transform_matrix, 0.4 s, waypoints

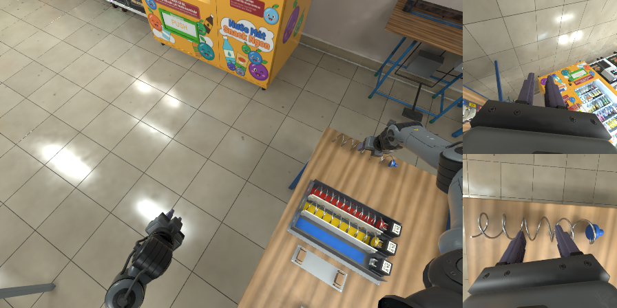R 315 -787 64, 17 -29 -94, -73 -68 8, 60. L 418 66 220, 52 -25 -82, 85 25 46, 24. Base. Camera 214 -30 939, 39 -22 -90, -49 -87 0
right matrix: 0.665 -0.727 0.169 0.315 -0.670 -0.681 -0.295 -0.787 0.330 0.083 -0.941 0.064; gripper: 0.060
left matrix: -0.090 0.852 0.515 0.418 0.937 0.247 -0.246 0.066 -0.337 0.461 -0.821 0.220; gripper: 0.024
base: 0.000 0.000 0.000

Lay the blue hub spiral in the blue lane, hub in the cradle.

right matrix: 0.666 -0.727 0.166 0.317 -0.668 -0.680 -0.302 -0.789 0.333 0.090 -0.939 0.057
left matrix: -0.090 0.852 0.515 0.418 0.937 0.247 -0.246 0.066 -0.337 0.461 -0.821 0.221
